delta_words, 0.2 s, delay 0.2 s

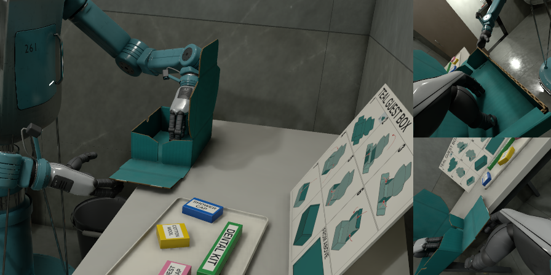R -194 442 977, 47 4 88, 79 42 -44, 73, tips 15 3 125, 21 91 126, 4 90 125. L -44 439 1198, 1 100 -1, 18 1 98, 57, tips 15 -11 125, 21 -83 126, 4 -84 125. Camera 456, 2 34 94, 100 -7 0

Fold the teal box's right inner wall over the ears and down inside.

R right 1 up 12 near 6 tipnear 15 ccw 9 tipright 3 close 3t500504500i500498500m500498500 L down 20 away 2 tipaway 1 open 2t500498500i499493500m499499500
